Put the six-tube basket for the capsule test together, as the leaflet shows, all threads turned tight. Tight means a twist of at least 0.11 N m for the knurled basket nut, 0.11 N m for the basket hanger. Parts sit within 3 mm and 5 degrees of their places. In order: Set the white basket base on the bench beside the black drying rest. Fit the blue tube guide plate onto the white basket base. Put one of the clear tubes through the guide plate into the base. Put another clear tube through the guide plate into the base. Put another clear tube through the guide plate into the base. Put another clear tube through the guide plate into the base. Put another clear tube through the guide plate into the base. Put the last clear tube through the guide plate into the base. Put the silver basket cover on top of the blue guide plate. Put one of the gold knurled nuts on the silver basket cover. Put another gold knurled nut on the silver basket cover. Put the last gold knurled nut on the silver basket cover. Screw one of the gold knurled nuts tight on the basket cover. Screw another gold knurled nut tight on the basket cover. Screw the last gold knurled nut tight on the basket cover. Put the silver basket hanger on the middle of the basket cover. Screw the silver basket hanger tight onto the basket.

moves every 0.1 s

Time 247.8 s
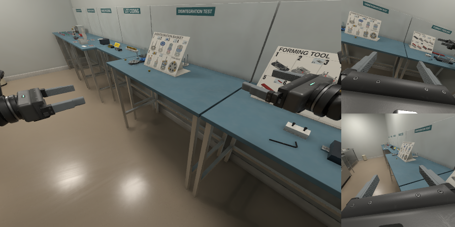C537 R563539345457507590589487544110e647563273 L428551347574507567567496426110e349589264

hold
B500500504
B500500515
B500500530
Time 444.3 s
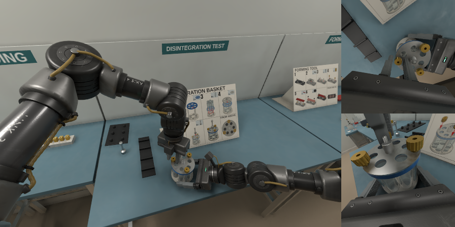C537 R510642335412539528531500595095e625591291 L502623337500600500593500462028e447528329

L500500500500435500500e496512504
L500500500500434500500
L500500500500434500500e499503501
L500500499500435501500e501500500
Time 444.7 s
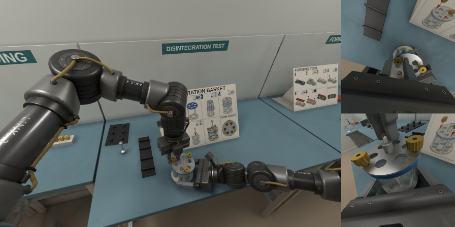C537 R510642335412539528531500595095e625591291 L502624337500600500592500538028e446532330

L500499499500435501500e501497499
L499500499500435500500e499500500
L499500500500434500500
L500500500500433500500e500500500
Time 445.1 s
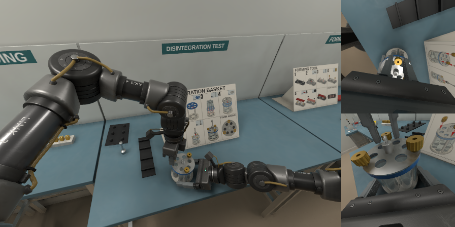C537 R510642335412539528531500595095e625591291 L502623337500600500518500598028e446532330

L500500500500434500500e501500500
L500499500500434500500e501496499
L500500500500435500500e500500500
L500500501500443500472
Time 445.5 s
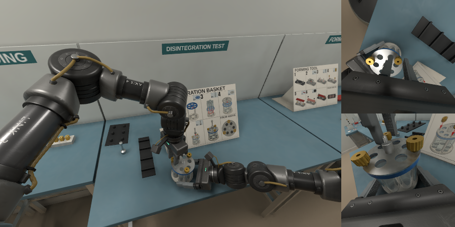C537 R510642335412539528531500595095e624591291 L502623337500600500436500577028e446532330

L500500500500483500500
L500500500500529500500e502493498
L500500500500559500500
L499500500500566500500
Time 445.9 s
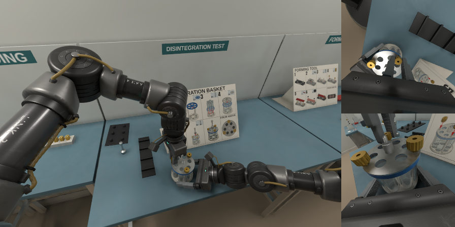C537 R510643335412539528531500595095e624591291 L502624337500600500468500595018e446530329

L499500500500566500500e504486495
L499500500500566500500
L499500500500566500500e507483493
L499500500500566500500
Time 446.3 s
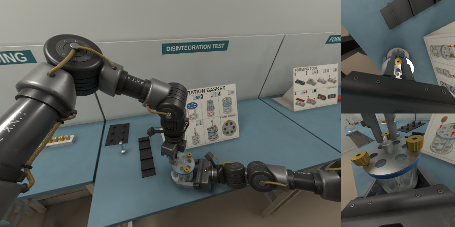C537 R510642335412539528531500595095e624591291 L502623337500600500553500585018e448525327

L499500501501566500500
L499500501501565500500
L500500501501566500500e509486493
L500500501500566500500
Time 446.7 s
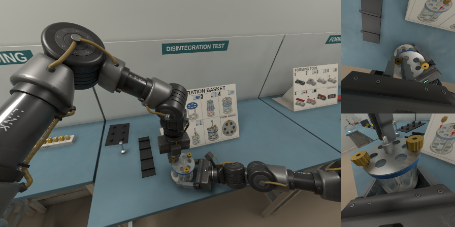C537 R510642335412539529531500595095e625591291 L502623337500600500599500513018e451520325

L500500501500566500500
L500500501501566500500
L500500501501566500500e504494496
L500500501500566500500e500499499
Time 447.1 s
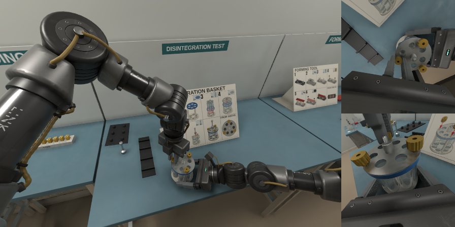C537 R510642335412539529531500595095e625591291 L502623337500600500572500431018e454516323

L500500501500565499500
L501500501500566499500e498501501
L501500501500566500500
L501500500500566500500e498502502
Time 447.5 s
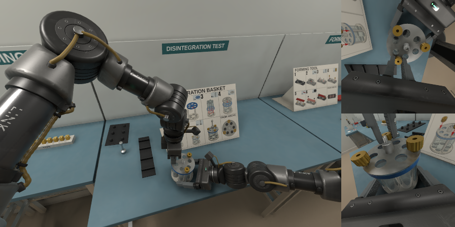C537 R510642335412539528531500595095e625591291 L502623337500600500504500400018e454516323

L501500500500566499500
L500500500500566499500e497503502
L501500500500566500500
L501500500500566500500
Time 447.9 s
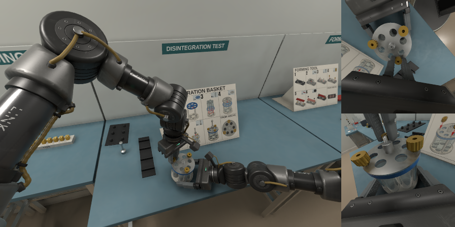C537 R510642335412539528531500595095e625591291 L502623337500600500418500443018e454516322

L500500500500566500500
L500500500500562500500
L500500500500541500500
L500500500500518500500
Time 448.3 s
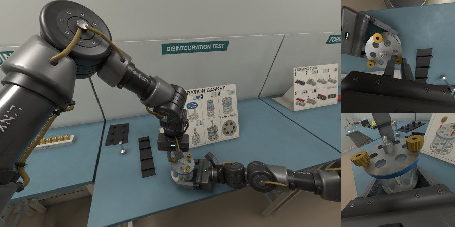C537 R510642335412539528531500595095e624591291 L502623337500600500400500508018e457512320

hold
hold
hold
L500500500500476500510
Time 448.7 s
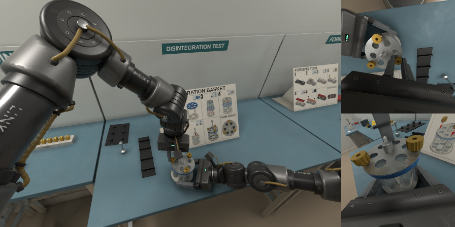C537 R510642335412539528531500595095e625591291 L502623337500600500400500508018e457512320

L500500500500451500500
L500500500500436500500
L500500500500435500500
L500500500500435500500
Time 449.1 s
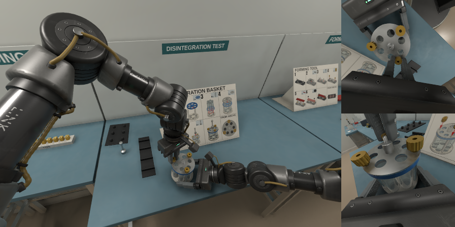C537 R510642335412539528531500595095e625591291 L502623337500600500427500432018e453516323

L500500500500435500500e492511507
L500500500500435500500
L500500499500434500500
L500500499500434500500
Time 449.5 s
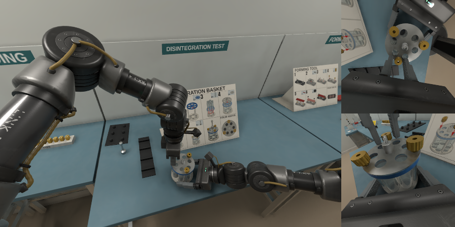C537 R510643335412539528531500595095e624591291 L502624337500600500506500400028e450521326

L500500500500434500500
L500500500500436500500e495510504
L500500500500435500500
L500500500500435500500
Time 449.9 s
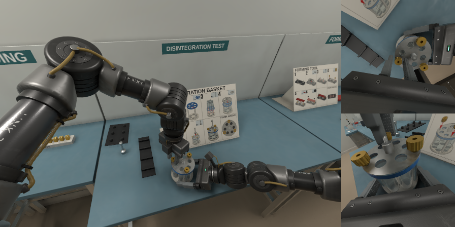C537 R510642335412539528531500595095e625591291 L502623337500600500580500440028e448526328

L500500500500435500500
L500500500500435501500
L500500500500435501500
L500500499500434500500e499506502
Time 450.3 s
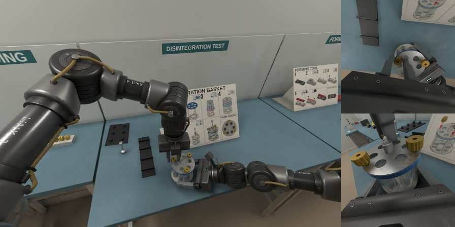C537 R510642335412539528531500595095e625591291 L502623337500600500599500513028e446532330

L499500499500435500500e500500500
L500500500500436500500e500500500
L500500500500435500500e501498499
L500500500500435500500
